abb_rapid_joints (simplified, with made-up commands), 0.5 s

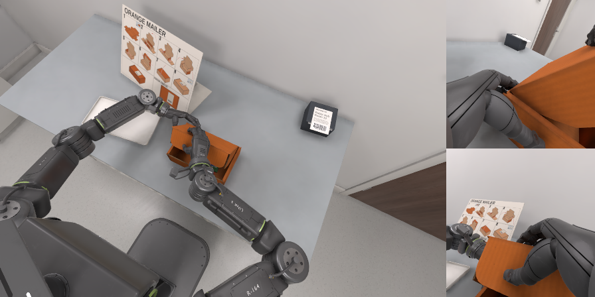R joints 61 41 -78 126 6 -48 106, 497 34 180, 27 71 -65, 90 6 43, 43, tips 13 11 105, 18 67 105, 4 67 105, -10 67 102, -23 69 92. L joints 52 32 -55 59 124 -65 -16, 563 94 59, -51 -70 -50, -81 59 0, 81, tips 12 11 103, 17 -90 104, 4 -90 105, -11 -90 102, -24 -88 86. Torso joints 679. Base. Camera 265 -208 851, 35 16 -92, 47 -88 2
T_ROB_R: MoveAbsJ [61.3,40.6,-77.7,125.6,5.8,-47.8,106.2], v10, fine, tool0;
T_ROB_R: g_MoveTo 43.0;
T_ROB_R: Set_thumb [13.3,11.2,104.7];
T_ROB_R: Set_index [17.9,66.7,105.4];
T_ROB_R: Set_middle [3.6,67.0,105.5];
T_ROB_R: Set_ring [-10.2,67.3,101.9];
T_ROB_R: Set_little [-23.1,69.0,91.8];
T_ROB_L: MoveAbsJ [52.4,31.7,-55.4,59.1,124.1,-65.3,-15.6], v10, fine, tool0;
T_ROB_L: g_MoveTo 80.6;
T_ROB_L: Set_thumb [12.5,10.9,102.9];
T_ROB_L: Set_index [17.4,-89.5,104.1];
T_ROB_L: Set_middle [3.5,-89.8,105.3];
T_ROB_L: Set_ring [-10.7,-90.4,102.1];
T_ROB_L: Set_little [-23.5,-88.1,85.6];
Set_torso [678.7];
Set_base [0.0,0.0,0.0];

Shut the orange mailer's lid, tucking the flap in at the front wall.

T_ROB_R: MoveAbsJ [49.0,41.2,-77.1,127.0,-22.3,-44.3,111.3], v100, fine, tool0;
T_ROB_R: g_MoveTo 39.2;
T_ROB_R: Set_thumb [7.1,15.3,103.7];
T_ROB_R: Set_index [17.9,66.6,105.4];
T_ROB_R: Set_ring [-10.2,67.2,101.9];
T_ROB_R: Set_little [-23.1,68.5,91.8];
T_ROB_L: MoveAbsJ [52.5,31.7,-55.4,59.1,124.1,-65.3,-15.5], v10, fine, tool0;
T_ROB_L: Set_thumb [12.5,10.8,103.0];
T_ROB_L: Set_index [17.4,-88.1,104.6];
T_ROB_L: Set_middle [3.6,-89.3,105.1];
T_ROB_L: Set_ring [-11.0,-90.3,101.8];
T_ROB_L: Set_little [-23.5,-88.3,85.7];
Set_base [-0.1,0.0,0.0];
